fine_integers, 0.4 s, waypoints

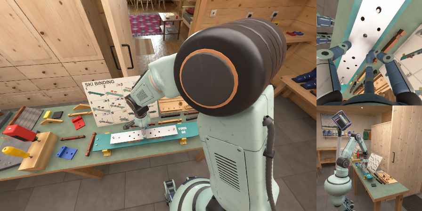R 352 236 90, -1 0 -100, 100 0 -1, 28, tips 0 -55 147, 6 3 146, -4 3 147. Base. Head -9 52. Camera 47 199 678, 61 -9 -78, -15 -99 0
35204,23630,8992,-22175,-22219,146,2826,0,-5505,14662,569,299,14642,-402,281,14684,0,0,0,-1501,9009

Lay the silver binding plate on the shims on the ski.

35213,23647,8541,-22283,-22135,329,4059,0,-2541,14155,-2516,-1423,11844,2692,-1539,11686,14,6,5,-1495,9009
